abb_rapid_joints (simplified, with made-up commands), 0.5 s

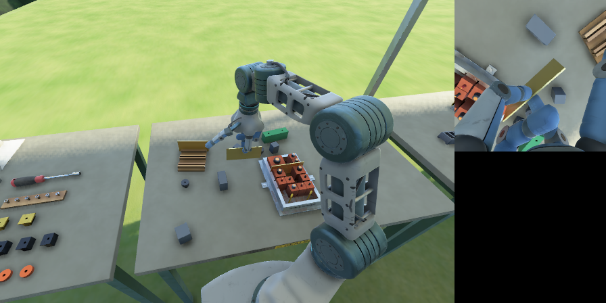R joints 62 -80 17 85 -1 77 25, 520 -17 139, 1 1 -100, 100 -10 1, 0, tips 0 -10 157, 129 0 133, 0 7 157, 24 0 99. Torso joints 527. Base. Camera 19 147 651, 69 -14 -71, -20 -98 0
MoveAbsJ [61.7,-80.2,17.5,85.2,-1.0,76.8,25.1], v10, fine, tool0;
g_MoveTo 0.0;
Set_thumb [0.0,-9.7,156.8];
Set_index [128.7,0.0,133.4];
Set_middle [0.0,7.4,156.8];
Set_ring [23.6,0.0,98.6];
Set_torso [527.3];
Set_base [0.0,0.0,0.0];

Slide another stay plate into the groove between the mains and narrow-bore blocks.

MoveAbsJ [76.4,-80.3,7.1,98.7,0.1,74.2,5.9], v300, fine, tool0;
Set_thumb [0.0,-3.2,153.1];
Set_index [128.5,0.0,132.7];
Set_middle [0.0,-3.3,150.7];
Set_ring [23.5,0.0,98.5];
